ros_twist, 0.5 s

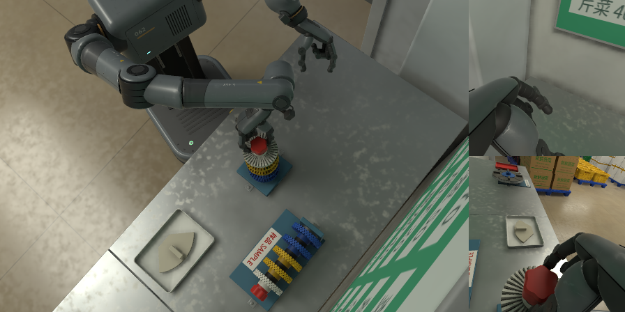R 570 24 247, 36 -7 -93, -32 -95 -5, 29, tips 17 14 124, 26 75 125, 6 45 64, -13 42 57. L 489 286 272, 54 -44 -72, -55 -83 9, 37, tips 17 -10 123, 27 -83 125, 6 -44 75, -13 -40 67. Base. Camera 978 -137 1534, -31 7 -95, 55 83 -12

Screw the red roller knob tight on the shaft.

right_twist: {linear: {x: 0.000, y: 0.000, z: -0.003}, angular: {x: 0.00, y: -0.01, z: 0.33}}
right_gripper: {position: 0.032}
right_thumb: {thumb_x: -0.001, thumb_y: -0.004, thumb_z: 0.000}
right_index: {index_x: 0.001, index_y: 0.007, index_z: 0.000}
right_middle: {middle_x: 0.000, middle_y: -0.003, middle_z: 0.018}
right_ring: {ring_x: 0.000, ring_y: -0.004, ring_z: 0.015}
left_twist: {linear: {x: 0.000, y: 0.000, z: 0.000}, angular: {x: 0.00, y: 0.00, z: 0.00}}
left_gripper: {position: 0.037}
left_thumb: {thumb_x: 0.000, thumb_y: 0.000, thumb_z: 0.000}
left_index: {index_x: 0.000, index_y: 0.000, index_z: 0.000}
left_middle: {middle_x: 0.000, middle_y: 0.000, middle_z: 0.000}
left_ring: {ring_x: 0.000, ring_y: 0.000, ring_z: 0.000}
cmd_vel: {linear: {x: 0.000, y: 0.000}, angular: {z: 0.000}}
